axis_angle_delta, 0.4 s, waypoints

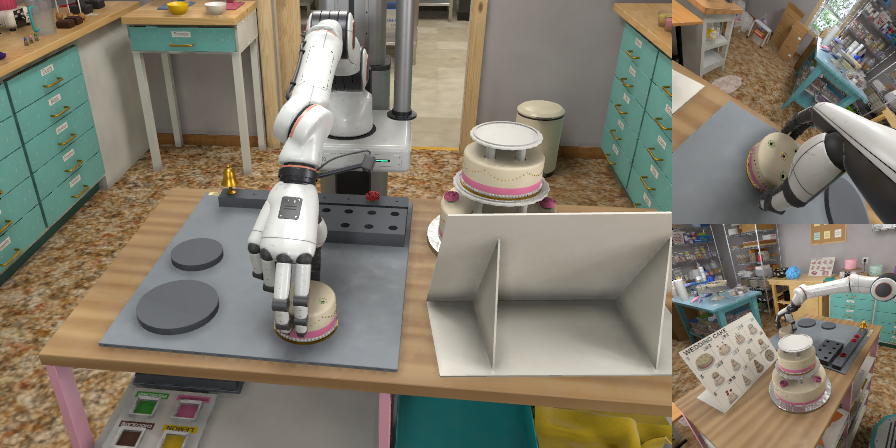R 920 17 59, 0 0 -100, 100 -9 0, 116, tips 21 -2 177, 33 136 178, 9 135 178, -14 57 93, -31 55 84. Base. Camera 1763 181 694, -86 -11 -50, -12 99 -2

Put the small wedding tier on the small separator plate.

position: 0.0 0.0 -0.9; gripper: 11.6; thumb: 0.0 0.0 0.0; index: 0.0 0.0 0.0; middle: 0.0 0.0 0.0; ring: 0.0 0.0 0.0; little: 0.0 0.0 -0.1
base: 0.0 0.0 0.0
